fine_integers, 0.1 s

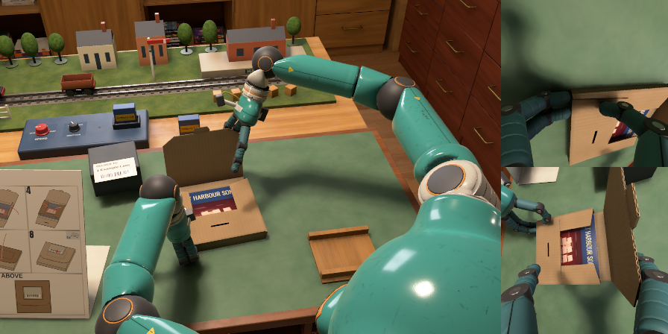R 598 -319 120, 15 46 -87, 70 -67 -24, 126, tips 0 -75 145, 12 75 146, -12 74 147. L 572 -108 15, 8 -33 -94, 75 -60 27, 36, tips 0 27 127, 12 -26 130, -12 -26 130. Base. Camera 7 483 920, 42 -64 -65, -83 -55 0
59844,-31906,11958,-25215,-9984,-4457,12610,0,-7503,14547,1151,7541,14615,-1152,7431,14662,57241,-10787,1543,25451,11753,-923,3604,0,2732,12711,1151,-2604,13027,-1151,-2560,13018,0,0,0

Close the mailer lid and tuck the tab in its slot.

61233,-32014,12732,-25564,-10418,-4118,12610,0,-7190,14547,1151,7241,14615,-1151,7084,14674,57204,-10788,849,25515,11816,-1034,2107,0,2618,12833,1151,-2403,13021,-1152,-2265,12921,4,-1,2
